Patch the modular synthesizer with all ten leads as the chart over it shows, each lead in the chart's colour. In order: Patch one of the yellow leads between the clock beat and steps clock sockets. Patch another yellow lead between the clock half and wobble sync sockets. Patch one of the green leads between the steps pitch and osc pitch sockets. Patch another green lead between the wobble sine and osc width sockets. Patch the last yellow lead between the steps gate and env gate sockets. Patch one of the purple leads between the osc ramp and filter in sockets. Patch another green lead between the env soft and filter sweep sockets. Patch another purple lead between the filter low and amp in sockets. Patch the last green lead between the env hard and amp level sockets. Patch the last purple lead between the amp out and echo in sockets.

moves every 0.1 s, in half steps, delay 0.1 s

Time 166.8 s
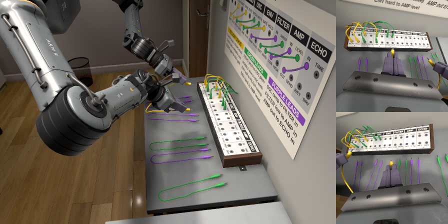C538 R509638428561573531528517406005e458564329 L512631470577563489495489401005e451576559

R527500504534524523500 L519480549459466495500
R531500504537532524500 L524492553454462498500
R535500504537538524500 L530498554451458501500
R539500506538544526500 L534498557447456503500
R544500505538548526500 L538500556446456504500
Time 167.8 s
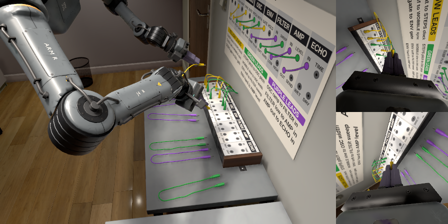C538 R529638431555574539447567448005e460569333 L529629499581558496554422469005e431579570

R544498513538552526500 L540498555444454502500
R542500521538554526500 L539500554446454501500
R542500528538562523500 L538500549445454499500
R541500535538568523500 L541498545445456499500
R541500538539576520500 L540500541446456501500
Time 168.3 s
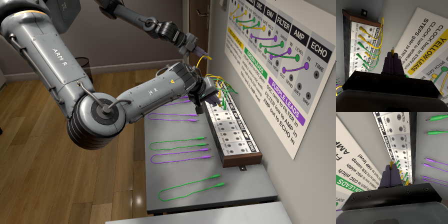C538 R543638438558574534419556518005e462580346 L541629515581558501552426542005e424585567

R542500540540586517500 L542500533446454501500
R538502537541594516500e499550591 L539500525446454504500
R534500535540600515500e504540599 L538502519447454506500
R529500534539600513500e510526605 L536502512448452512500
R520502535537600514500e519512609 L531504508449452516500
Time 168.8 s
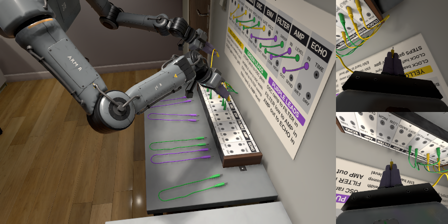C538 R553638448565576506466522591005e462592373 L552629521576564505524464590005e427594553

R513508532530592514500 L527504504455454519500
R507514529523580514500 L518504503462458522500
R501524521519564514500 L513502501468466525500
R499534513513546513500 L507504500476474525500
R499540506508530509500 L503504498485482521500
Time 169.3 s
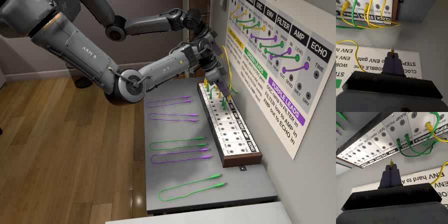C538 R554643454550585483529502596005e466591395 L557630522561579506494497600005e435599535

R498542501505518508500 L499504498493490519500
R497544499502508506500 L497502499497496514500
R498540501501502502500 L498500501500498507500
R498532501
R497524499500500500500
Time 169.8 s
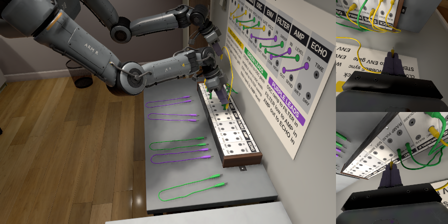C538 R554655455543588481540500591005e465590405 L557631522549587505487501599005e442598526

R500514500 L500500500498500501500
hold
L502498499
R500500500
hold
hold
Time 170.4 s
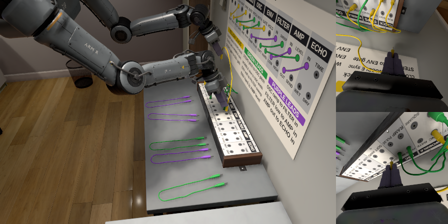C538 R554657455543588480541500591005e465590406 L557631522549587505487502599005e442598526

L500500500
hold
R499500498
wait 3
R503500501
R503502501
R503504501
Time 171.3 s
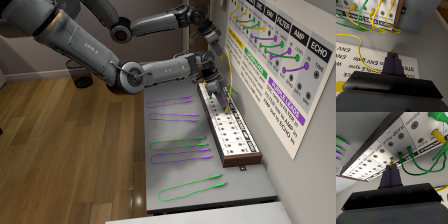C538 R554657455543588480541500591005e465590405 L557631522549587505487502599005e442598526

R503508501500498500500
R501508502
R501508502
R500506500
R500504500
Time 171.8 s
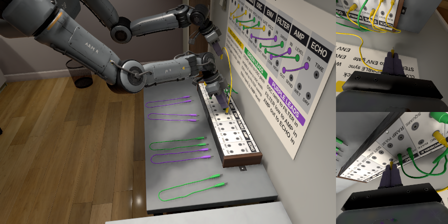C538 R554659455544588481540501592005e466590407 L557631522549587505487502599005e442598526

R499504498
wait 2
R499508498
R499512498
R496516498
R494520494
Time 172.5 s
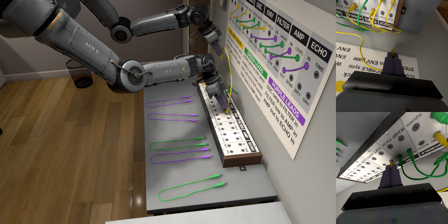C538 R554660455544588481540500592005e465590407 L557631522549587505487502599005e442598526

R491526489
R487530487
R486530485
R485534484
hold
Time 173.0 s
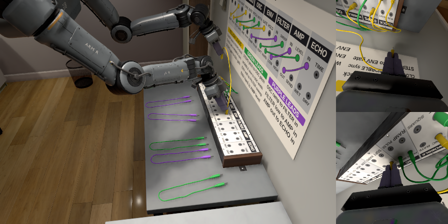C538 R554662455546587481539499592005e464590406 L558631522549587505487502599005e442597526

hold
R487526487
R492516491
R497508495
R500500500
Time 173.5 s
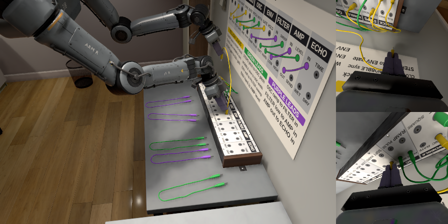C538 R554662455545587481539499592005e465591406 L557631522549587505487502599005e442598526

R502498499
hold
hold
R500498500
R500498500498500501511
R500500500
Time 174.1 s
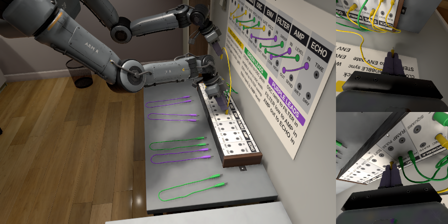C538 R554662455543588481540501592005e465589408 L557631522549587505487502599005e442598526

R500502500
hold
R500504500
hold
R500500500
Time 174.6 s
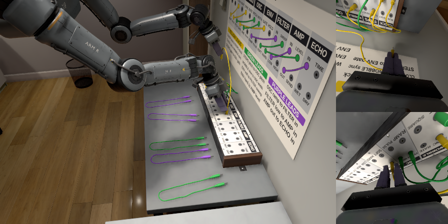C538 R554662455543588480540501592016e466589408 L557631522549587505487502599005e442598526

R497492502
R492484503
R487474506
R481464507
R480460510
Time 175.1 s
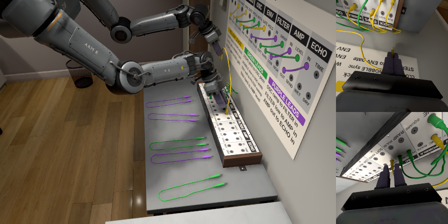C538 R551656456543588480540501592016e464591405 L557631522549587505487502599005e442598526

R482458509
R485460502498496501500 L501500494500498500500
R488464496496490500500 L500500486500492500500
R492470484491476501500 L503500472500486500500
R496478474488462503500 L505500459500478500500
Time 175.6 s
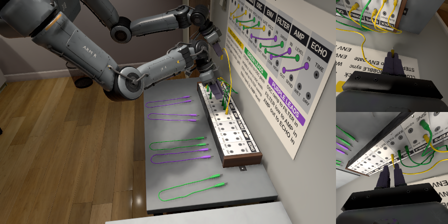C538 R548646456544588481534503594016e464592400 L557631520549587507483502598005e442597526

R496488467481444503500 L507500444500470500500
R491494463473426503500 L505500433500466500500
R484498460468412502500 L503500430499466498500
R483498461466404498500e479504414 L497500428499466498500
R478500462463400495500e482494409 L485500436500468500500
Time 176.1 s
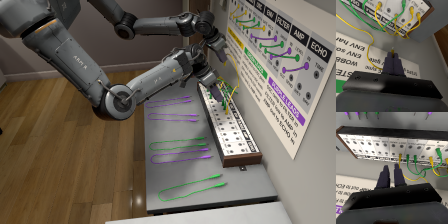C538 R544644446553585495460530586016e459595378 L558631501544587522451503587005e451593525

R476498463461398491500 L473500443500472500500
R473498465461400487500 L457504459498480501500
R471500469461404484500 L450506473498488501500
R472500478463410483500 L448514486
R470500486464418480500 L452524492
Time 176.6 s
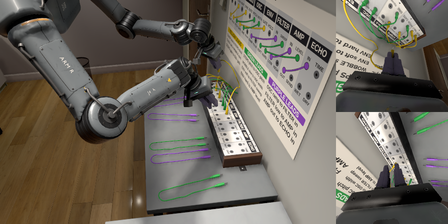C538 R537643437558580515419557514016e459588356 L548632491540587528438503578005e452592525

R469498492463426476500 L462538496
R469498496462434474500 L475548497
R470498498462440474500 L487556499
R468498499461446473500 L496560500
R469498496460448471500 L500558500
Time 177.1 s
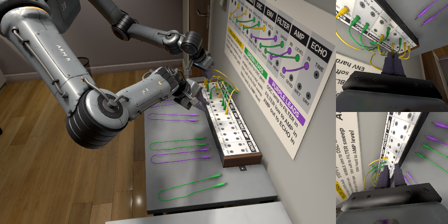C538 R528642436563573527453564439016e464572340 L541646490540587529438503578005e445596527

R469498496458450472500 L500552500
R470500498457452470500 L502542499
R471502499457452470500 L500532500
R475508497456454471500 L500518500
R477516498455460474500 L500508500
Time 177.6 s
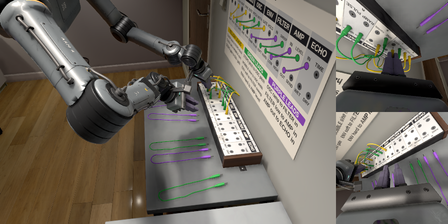C538 R520643435569567529499541409016e467567339 L541656490540587528438503578005e445596525

R480526498459468476500
R485530498463476479500
R490532495470488486500
R493528497477498491500
R496522498487504494500
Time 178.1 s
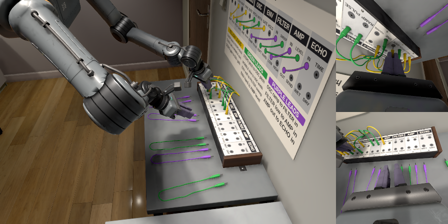C538 R516650434574563523525505403016e472569346 L541657490540587528438503578005e444597524

R498516497493508497500
R500508496497508499500
R500502500
R500500500500502500500
R500500500
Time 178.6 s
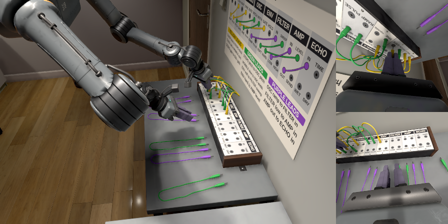C538 R515653433577562516521500402016e473572352 L541657490540587528438503578005e444597524

hold
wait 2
L500502500
L499506498
L499508498
L500510500
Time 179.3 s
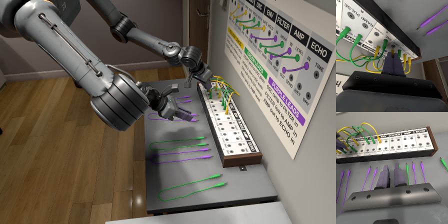C538 R515653433577562516520500402016e473572352 L540658490540587529438503578005e444597524

L500510500
L500508500
L500506500
hold
hold
L500508500
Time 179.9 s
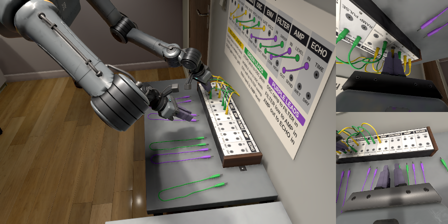C538 R515653433577562516520500402016e473572352 L541659490540587529438503578005e444597524

L497512499
L496518500
L492522503
L488526503
L484532505
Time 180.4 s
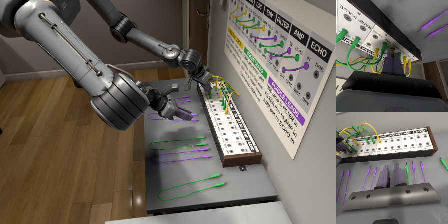C538 R516653433577562516520500402016e473572352 L541661490541587529438504578005e444597524

L484534508
L482532509
hold
hold
L487524506501500509500
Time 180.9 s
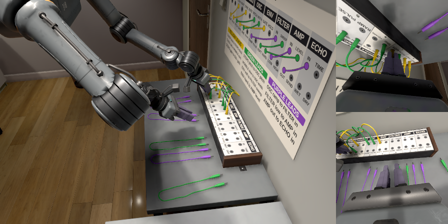C538 R516653433577562516520500402016e473572352 L540662490543586528438505578005e443597525

L493516504
L497506502
L502500499
L502498499
hold
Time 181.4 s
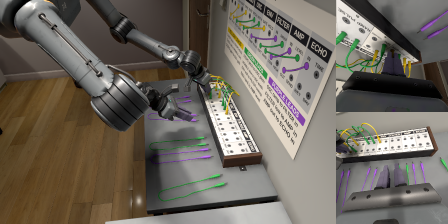C538 R515653433577562516520500402016e473573352 L540662490540587529438503578005e444597523

hold
L502500499500500500511
L502502499
hold
hold
hold
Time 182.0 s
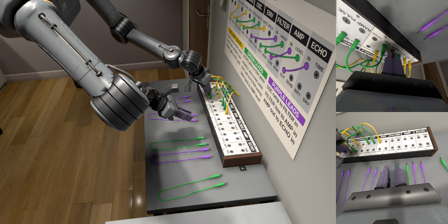C538 R515653433577562516520500402016e473572352 L540662490540587529438502578009e445597523

hold
L494492499
L490480495
L485470491
L481462486
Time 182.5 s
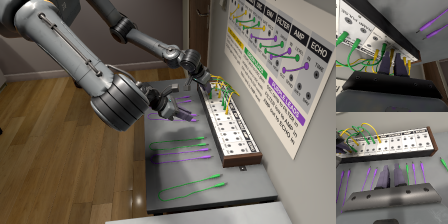C538 R515653433577562516520500402016e473572352 L539660489540587529438502578016e444597524

R500500500500502500500 L481456486
R502500499500504500500 L484456489500502500500
R502500499501506497500 L486460497503508501500
R501500497500510496500 L490466506507516503500
R502500499501512494500 L493472519510530505500
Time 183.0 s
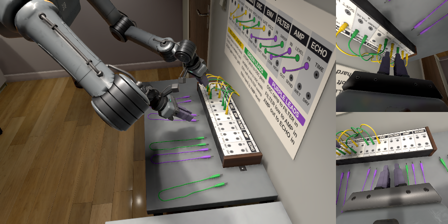C538 R515653433578561513517500401016e474574355 L534647487541587528442501581016e443596530

R503498498500516493500e517508541 L494480528516548506500
R501498497500516493500 L493488530524568508500
R503498501500516493500 L492496531531584508500
R503498498500518493500 L488498529537594505500e468488565
R502500506500518493500 L485498529540600503500e476476577
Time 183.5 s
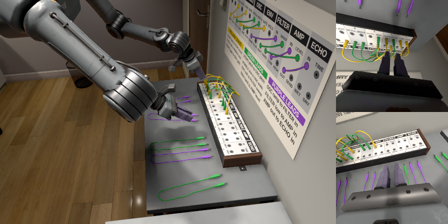C538 R516652432582557503504500400016e477576364 L533643493548585521490482598016e436597539

R500506540498516494500e518508602 L487498527542600499500
R494512577498516494500e515508628 L484500520543596496500
R491520605498512494500e493520616 L484498515544590495500
R490532611500508496500e463540590 L484498505545584493500
R491542579499506498500e443554555 L485500498546574490500
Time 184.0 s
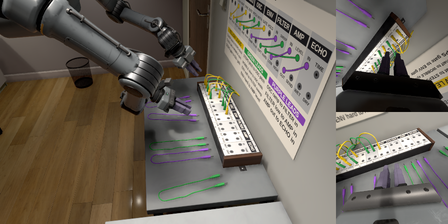C538 R515656450585551490489500401016e476582395 L528643500562579502570444544016e436581566

R492548543e441550526 L483500496547566489500
R496550517 L485498495547560489500e516460525
R499548503 L486498497548556486500
R499538498 L485498498550554485500
R499528498 L485498498551552487500
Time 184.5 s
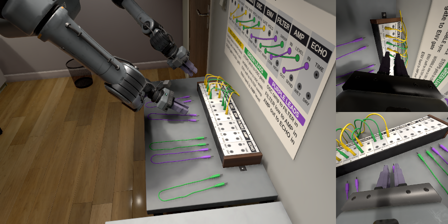C538 R514667459585550488486499401016e465591400 L524642499569572497570432477016e440571572

R500516500 L485498498552550486500
R499508498 L485498498555550486500
L486498497555548486500
L487498499555546486500
L489500498555544489500
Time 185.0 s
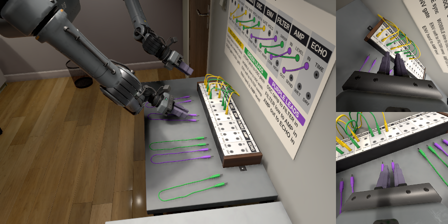C538 R513672459585551488487500401016e462593400 L519642498576564496536453420016e448563573

L490502499551542491500
L492510498545538493500
L494520499536534494500e510504489
L495532496523526495500e491522494
R500500500 L496544498515518498500e486530492
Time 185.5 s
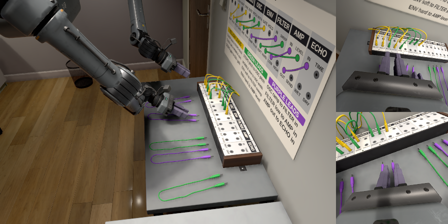C538 R514672459585551489487500401016e462593400 L517644498580559494498493400016e454560570

L499548498508512497500e491528487
L501550497502508499500
L499550498
L498548501
L500538500
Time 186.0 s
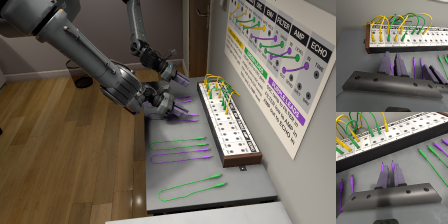C538 R514672459585551489487500401016e462593400 L517658498580559489487500401016e452569565

L500526500
L500514500
L500506500
hold
hold
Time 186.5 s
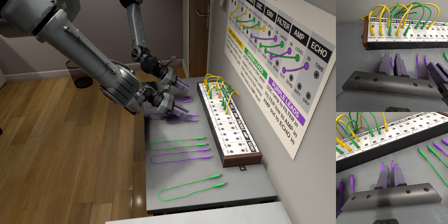C538 R514672459585551489487500401016e462593400 L517663497580559489487500401016e452571563

R503500498
R506502498
R511508498
R515516498
R513522499500498500500
